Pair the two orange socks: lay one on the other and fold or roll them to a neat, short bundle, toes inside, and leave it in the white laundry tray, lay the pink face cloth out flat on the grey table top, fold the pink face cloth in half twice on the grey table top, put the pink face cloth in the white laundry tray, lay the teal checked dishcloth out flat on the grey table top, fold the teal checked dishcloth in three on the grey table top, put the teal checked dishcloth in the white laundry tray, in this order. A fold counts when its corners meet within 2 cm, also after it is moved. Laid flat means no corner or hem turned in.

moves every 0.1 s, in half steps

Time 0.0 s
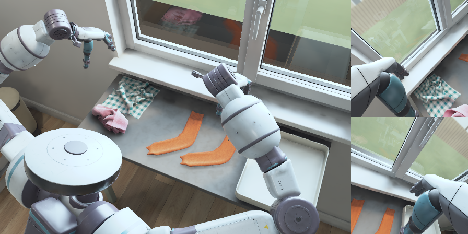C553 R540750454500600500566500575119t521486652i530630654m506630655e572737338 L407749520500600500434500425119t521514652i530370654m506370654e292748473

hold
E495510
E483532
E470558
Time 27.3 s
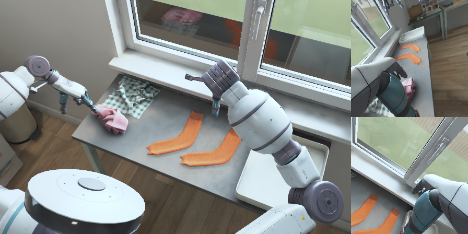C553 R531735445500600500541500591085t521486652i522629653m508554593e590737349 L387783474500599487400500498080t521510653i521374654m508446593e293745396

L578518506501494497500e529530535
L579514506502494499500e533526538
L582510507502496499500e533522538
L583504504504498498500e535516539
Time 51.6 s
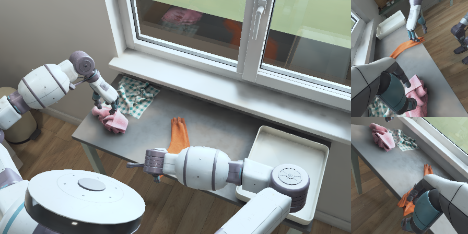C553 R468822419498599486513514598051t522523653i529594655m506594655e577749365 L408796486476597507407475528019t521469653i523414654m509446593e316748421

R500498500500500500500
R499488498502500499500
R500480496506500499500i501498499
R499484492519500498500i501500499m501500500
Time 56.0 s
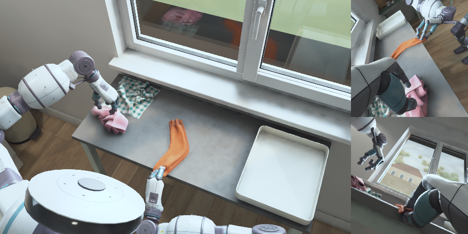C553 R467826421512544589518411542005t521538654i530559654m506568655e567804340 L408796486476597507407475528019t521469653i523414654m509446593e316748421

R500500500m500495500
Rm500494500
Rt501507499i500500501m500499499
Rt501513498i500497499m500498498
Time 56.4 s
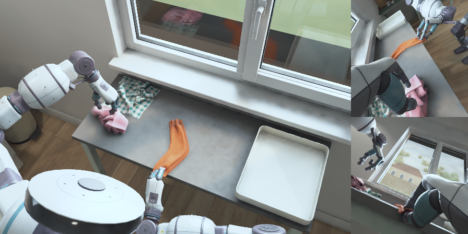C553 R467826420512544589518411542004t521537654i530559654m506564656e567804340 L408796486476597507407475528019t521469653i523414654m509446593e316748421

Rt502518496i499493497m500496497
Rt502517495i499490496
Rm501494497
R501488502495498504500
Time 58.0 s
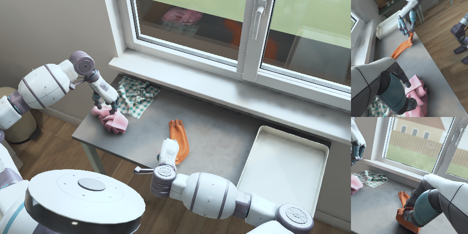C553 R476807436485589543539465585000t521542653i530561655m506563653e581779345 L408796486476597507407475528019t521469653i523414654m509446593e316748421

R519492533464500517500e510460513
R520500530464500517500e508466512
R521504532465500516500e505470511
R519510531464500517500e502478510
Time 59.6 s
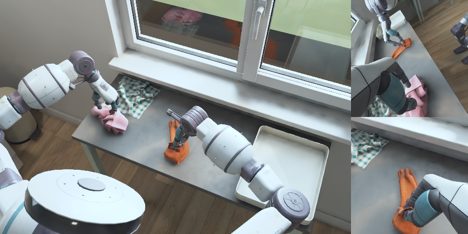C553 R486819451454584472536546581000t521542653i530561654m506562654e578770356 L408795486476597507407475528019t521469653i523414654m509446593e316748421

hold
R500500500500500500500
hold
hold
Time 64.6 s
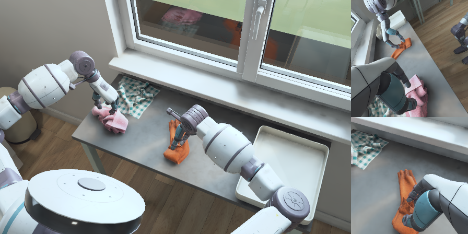C553 R486818452453584472536547581032t521531653i530584655m506584655e578770357 L408796486476597507407475528019t521469653i523414654m509446593e316748421

R502496504
R502496504
R504492509
R508484518
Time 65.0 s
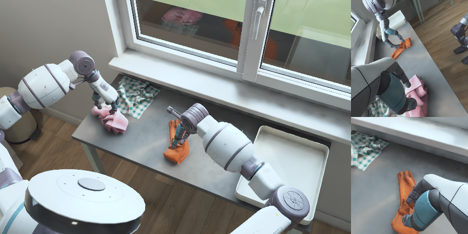C553 R487816453453584472536547581032t521532653i530584655m506584655e577769357 L408796486476597507407475528019t521469653i523414654m509446593e316748421

R512476527
R513470529e496478515
R515458528501498497500e496470520
R513448525504496494500t500499500m500501500e499464518
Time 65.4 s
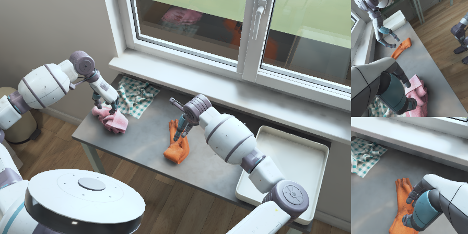C553 R490809459455585472536546581032t521532653i530584655m506584655e576765360 L408796486476597507407475528019t521469653i523414654m509446593e316748421

R506452504508488488500t500496500i500504500m500504500
R499466478512480479500t500492500i500508500m500508500
R495478460514476474500t500490500i500510500m500510500
R494484457516476473500t500492500
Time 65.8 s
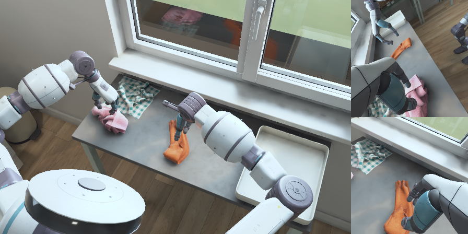C553 R491803455471593475531533589049t521523653i530593655m506593655e578758361 L408796486476597507407475528019t521469653i523414654m509446593e316748421

R491492456514476474500i500504500
R490494454514476474500
R490494454514476474500e512474492
R492494458512478477500
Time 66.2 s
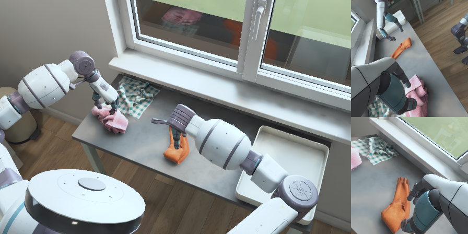C553 R490802446493598483520518596054t521521653i530595655m506595655e581754359 L408796486476597507407475528019t521469653i523414654m509446593e316748421

R495496474507486486500
hold
hold
hold
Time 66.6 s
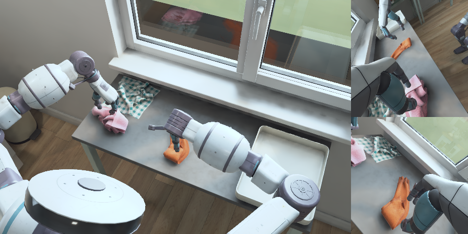C553 R489801444497599485516516597055t521520653i530595655m506595655e581753359 L408796486476597507407475528019t521469653i523414654m509446593e316748421

R490514492m500501500
R476528482t500497500i500503500m500503500
R468544477
R469546479
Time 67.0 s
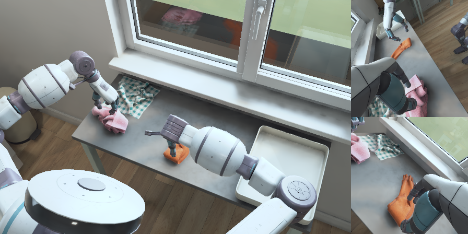C553 R485808441497599485517516597059t521518653i530598655m506598655e580756359 L408796486476597507407475528019t521469653i523414654m509446593e316748421

R475550483e491524504
R486546489
R497540497
R499536498
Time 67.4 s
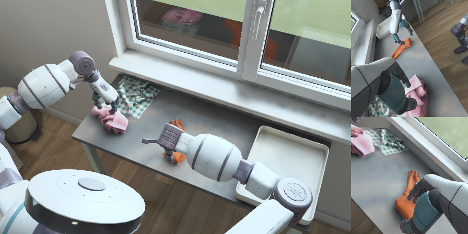C553 R482816439497599484517516597060t521518653i530598655m506598655e579761359 L408796486476597507407475528019t521469653i523414654m509446593e316748421

R500524500
hold
hold
hold
R500502500
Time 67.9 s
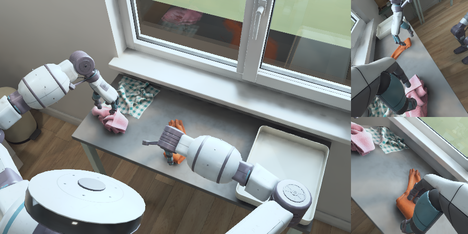C553 R482819439497599485516516597060t521518653i530598655m506598655e579763359 L408796486476597507407475528019t521469653i523414654m509446593e316748421

R500506500
R499508498
R499510498
R499510498
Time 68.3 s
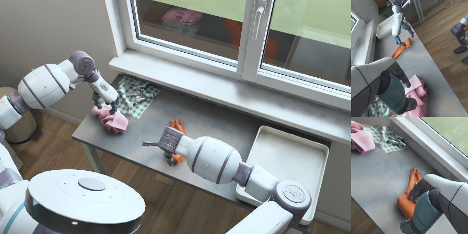C553 R482820439497599484516516597060t521518653i530598655m506598655e578763359 L408796486476597507407475528019t521469653i523414654m509446593e316748421

R499510498
R499508498
hold
hold
hold
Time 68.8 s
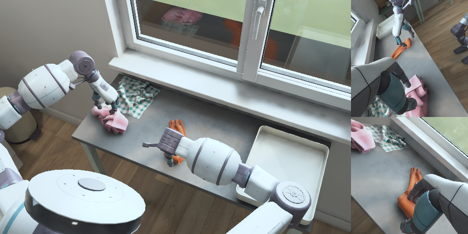C553 R482821438497599485517515597060t521518653i530598655m506598655e578764358 L408796486476597507407475528019t521469653i523414654m509446593e316748421

R500506500
hold
R501508497
hold
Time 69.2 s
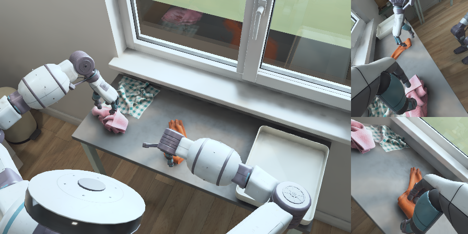C553 R482822438497599485517515597060t521518653i530598655m506598654e578764358 L408796486476597507407475528019t521469653i523414654m509446593e316748421

hold
hold
R494508487
R489510470
R481508449
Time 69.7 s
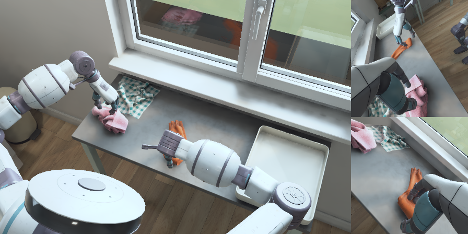C553 R481822436497599486517514598060t521518653i530599655m506598654e579765358 L408796486476597507407475528019t521469653i523414654m509446593e316748421

R475508436
R472506429i499499499
R472504429
R475504436
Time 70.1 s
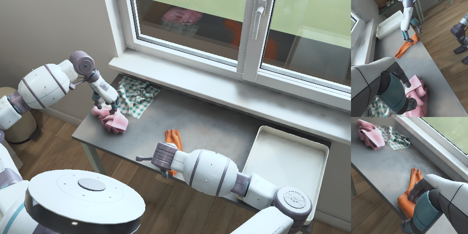C553 R476821423497599486517514598060t521518653i529598654m506598654e579768355 L408796486476597507407475528019t521469653i523414654m509446593e316748421

R479504448i500499500
R486504465
hold
Ri501499501
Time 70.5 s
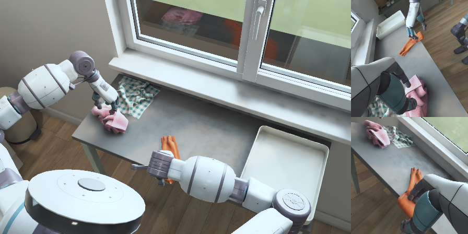C553 R473821416497599486517515598060t521518653i529598654m506598654e579770355 L408796486476597507407475528019t521469653i523414654m509446593e316748421

hold
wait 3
Ri500501500
hold
R500498500500500500500
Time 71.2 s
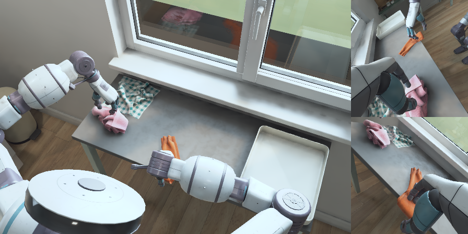C553 R473821416497599485517515597060t521518653i530598655m506598654e579770355 L408796486476597507407475528019t521469653i523414654m509446593e316748421

R499488498504498498500
R498478496508498499500
R498484496521498497500
R496496495532500498500
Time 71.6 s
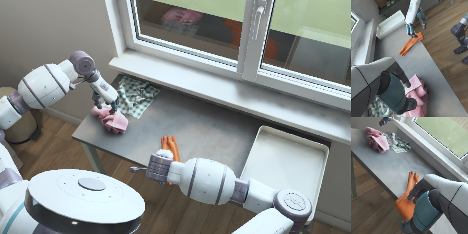C553 R473818416499600496516505599060t521518653i530598655m506599655e580770354 L408796486476597507407475528019t521469653i523414654m509446593e316748421

R494506492539498498500e508522474
R495510494540498497500e508524474
R495512494540498497500
R495516494540500497500
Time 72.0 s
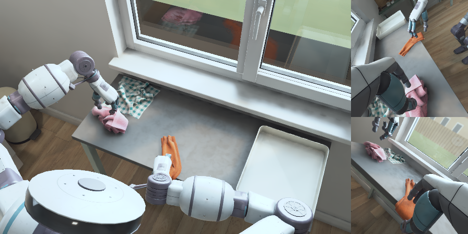C553 R472820416500597523515477596060t521518653i530598655m506598655e581775349 L408796486476597507407475528019t521469653i523414654m509446593e316748421

R495516494540502497500
R494518492540502497500e496544471
R496518491540502497500e494542472
R497520493540502497500e491544471
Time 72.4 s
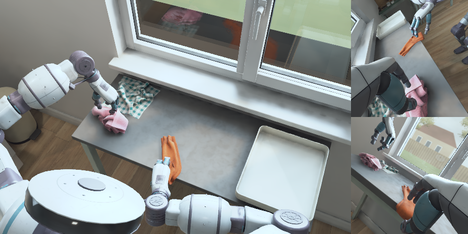C553 R471822415502587550515451586060t521518653i530598655m506598655e580784343 L408796486476597507407475528019t521469653i523414654m509446593e316748421

R498522495540504497500e489548472
R498522496540504497500e487546475
R498522496540506497500e484546479
R500524500542506496500t500502500i500498500m500498500e481544482
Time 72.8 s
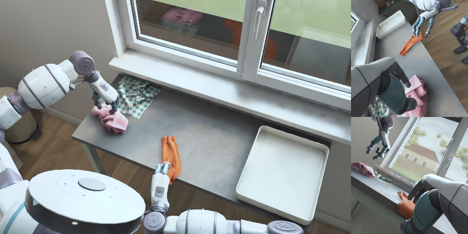C553 R471825415506569572517428568060t521518653i530598655m506598655e578793338 L408796486476597507407475528019t521469653i523414654m509446593e316748421

R502524505542506496500t500505500i500495500m500495500e477540488
R505524511540506497500t500505500i500495500m500495500e477536493
R510518522534506498500t500505500i500495500m500495500e480526500
R512510527527506497500t500504500i500494500m500495500e483516506
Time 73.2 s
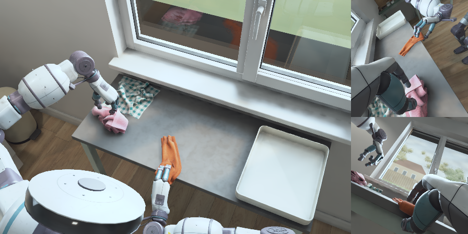C553 R473828419510548587518413546049t521523653i530592655m506592655e574800336 L408796486476597507407475528019t521469653i523414654m509446593e316748421

R509502520516504497500t500504500i500494500m500495500
R503500507t500504500i500494500m500495500
R500498500t500504500i500494500m500495500
R499498498t500505500i500494500m500495500
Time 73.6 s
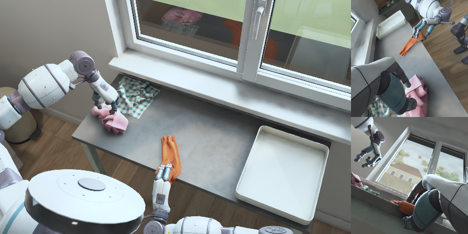C553 R473828420512544589518411542038t521527654i530584655m506586655e572801337 L408796486476597507407475528019t521469653i523414654m509446593e316748421

R499498498t500505500i500494500m500495500
R499498498t500505500i500494500m500495500
R499496498t500506500i500494500m500495500
R498496496t500506500i500494500m500494500
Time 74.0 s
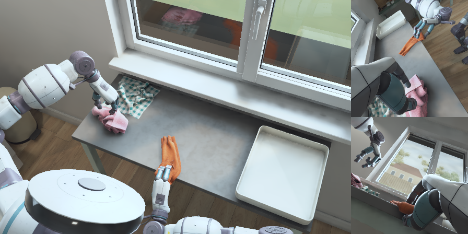C553 R473827420512544589518411542026t522532654i530577655m506580655e572801337 L408796486476597507407475528019t521469653i523414654m509446593e316748421

Rt500506500i500494500m500494500
R499498498t500501499i500494499m500494499
R499498498i500493499m500494499
R499498498i500494500m500494500
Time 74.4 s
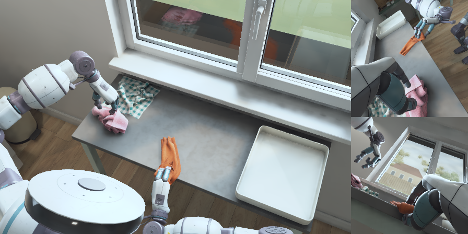C553 R473827419512544589518411542018t522534653i530570655m506574655e572801337 L408796486476597507407475528019t521469653i523414654m509446593e316748421

R499498498i500495500m500495500
R499498498i500494500m500494500
R498498496i500493499m500493499
Ri500493499m500493499
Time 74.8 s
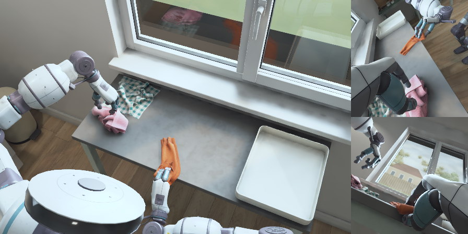C553 R473826419512544589517411542014t522533653i530565655m506569656e572801336 L408796486476597507407475528019t521469653i523414654m509446593e316748421

R499500498m500492499
R499500498t500502500m500497499
R498500496t500508499i499494498m500495497
Rt501514497i499491496m501494496
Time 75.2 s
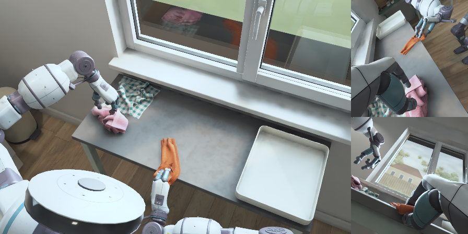C553 R472825418512544589517411541008t522536653i530563655m505566655e572801336 L408796486476597507407475528019t521469653i523414654m509446593e316748421

Rt501517496i499488495m501493496
R500502500
R500502500500500500500m500494498
hold
R500500500498500501500m500494498
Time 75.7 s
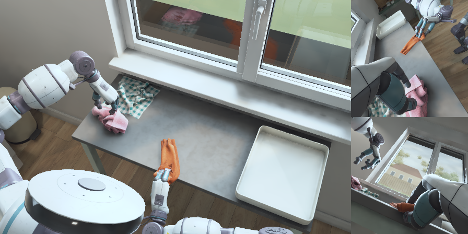C553 R472825418512543589517411541004t522540652i530563655m506565655e572801336 L408796486476597507407475528019t521469653i523414654m509446593e316748421

R502484504491496509500e514482502
R504464509482490515500t501512497m501494497e529462502
R505450522473488517500e539444504
R505450531467486515500e540436506
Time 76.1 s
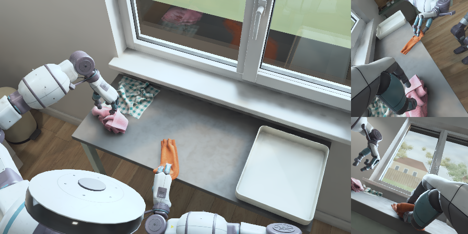C553 R473818421502556583522419554003t522540652i530563655m506563654e577795337 L408795486476597507407475528019t521469653i523414654m509446593e316748421

R506450537465486514500e539426513
R507456539464486512500e538422516
R507456541464486512500e536418517
R507458541463484510500e532414516
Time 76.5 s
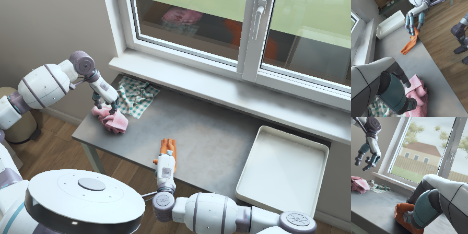C553 R473811428489575565522438575003t522539653i530562655m506563654e584780340 L408796486476597507407475528019t521469653i523414654m509446593e316748421

R507462541463486510500e532412516
R507466539463486510500e524412518
R507474539463486510500e517416519
R507480541460488509500e514418520
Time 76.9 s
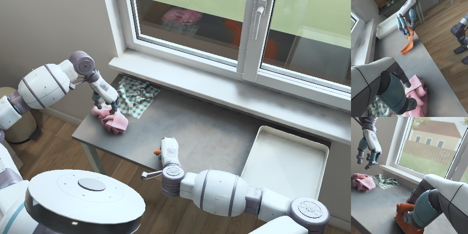C553 R474805436478588543517460590003t522539653i530562655m506562654e589762344 L408796486476597507407475528019t521469653i523414654m509446593e316748421

R507486541460488509500e504420524
R505490540461488507500
R504500538461488507500
R504506538460488505500
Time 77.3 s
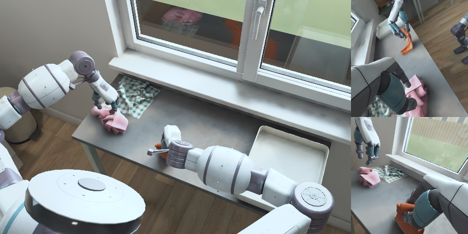C553 R475805442472595515510487599003t522539653i530562654m506562654e589748349 L408796486476597507407475528019t521469653i523414654m509446593e316748421

R505512540460488505500
R504516538460488503500e476450544
R504520538460488503500e471462546
R502522539461490502500e465476549
